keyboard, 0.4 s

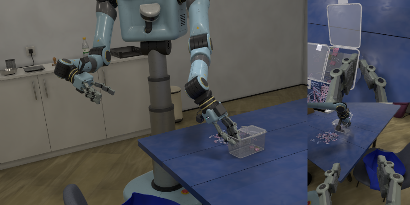R -215 332 1301, 77 44 -47, -53 1 -85, 70. L 239 491 1124, 50 81 -31, -77 25 -58, 2. Camera 548, -2 28 96, 100 9 0

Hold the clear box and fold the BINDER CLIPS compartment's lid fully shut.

L> a1 r2 s1 z24
